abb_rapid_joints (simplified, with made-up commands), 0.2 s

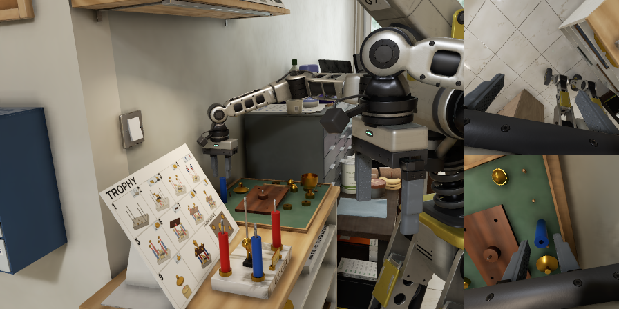R joints 95 69 -111 71 97 -75 -53, 452 -512 113, 0 0 -100, 80 -59 0, 37. L joints 139 77 -119 117 -72 102 -140, 342 344 305, 0 0 -100, 0 -100 0, 110. Torso joints 436. Base. Camera 629 843 535, -15 -96 -25, -98 17 -6
T_ROB_R: MoveAbsJ [94.9,69.3,-111.0,71.1,97.0,-75.1,-52.9], v10, fine, tool0;
T_ROB_R: g_MoveTo 36.9;
T_ROB_L: MoveAbsJ [139.2,76.6,-119.4,117.1,-72.0,101.8,-140.4], v10, fine, tool0;
T_ROB_L: g_MoveTo 110.0;
Set_torso [436.0];
Set_base [0.0,0.0,0.0];

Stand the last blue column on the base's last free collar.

T_ROB_R: MoveAbsJ [91.7,68.6,-111.0,70.2,97.3,-71.9,-53.2], v150, fine, tool0;
T_ROB_L: MoveAbsJ [139.2,76.7,-119.4,117.2,-72.0,101.9,-140.4], v10, fine, tool0;
